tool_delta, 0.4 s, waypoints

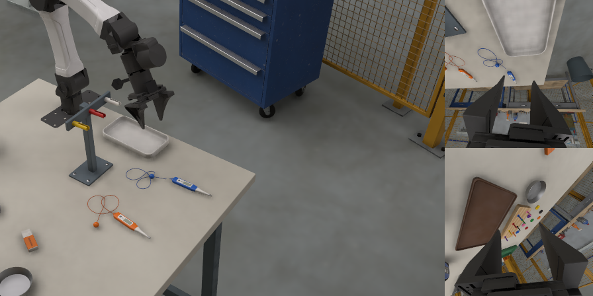R -541 937 756, 54 75 -38, 84 -46 29, 75. L -143 956 1207, 37 86 -36, 79 -8 61, 53. Camera 1062, 3 65 76, 100 -5 0

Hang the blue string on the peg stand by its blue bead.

L484482544518497525488
